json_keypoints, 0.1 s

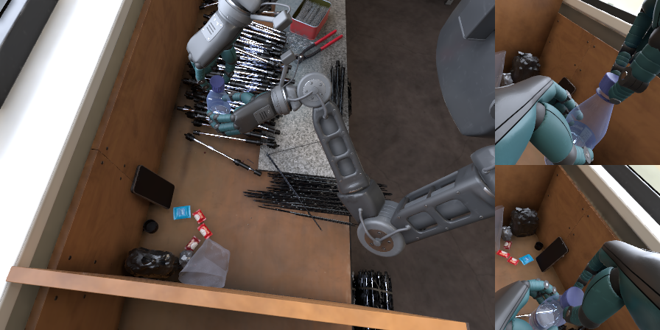R 574 94 293, 0 -1 -100, 83 56 -1, 14, tips 16 25 125, 16 64 126, 7 44 64, -10 42 57. L 574 95 202, 79 -39 -47, -44 -90 0, 42, tips 15 -17 124, 22 -74 125, 4 -75 126, -12 -72 122. Base. Camera 468 478 775, 4 -39 -92, -99 -11 0
{"right": {"points": [574.2, 95.2, 413.3, 559.5, 84.0, 293.5, 588.1, 103.1, 293.1], "thumb": [16.1, 25.0, 124.5], "index": [15.5, 64.5, 125.8], "middle": [6.8, 44.1, 63.8], "ring": [-10.0, 41.8, 56.7]}, "left": {"points": [479.1, 141.5, 258.7, 560.4, 66.8, 202.4, 587.9, 122.4, 202.5], "thumb": [14.7, -17.4, 124.2], "index": [21.5, -74.2, 125.4], "middle": [4.0, -74.6, 125.8], "ring": [-12.5, -72.4, 121.6]}, "base": [0.0, 0.0, 0.000]}

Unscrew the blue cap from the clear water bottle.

{"right": {"points": [575.2, 93.6, 414.3, 568.7, 84.9, 294.4, 581.3, 100.8, 294.3], "thumb": [16.1, 39.9, 120.9], "index": [17.7, 49.3, 121.3], "middle": [6.8, 45.2, 63.0], "ring": [-10.0, 42.8, 55.8]}, "left": {"points": [486.1, 154.5, 258.7, 561.9, 76.8, 202.5, 587.6, 115.9, 202.5], "thumb": [16.9, -48.4, 115.4], "index": [20.9, -56.6, 121.4], "middle": [4.4, -64.6, 123.0], "ring": [-12.4, -69.6, 121.5]}, "base": [-0.1, 0.0, 0.000]}
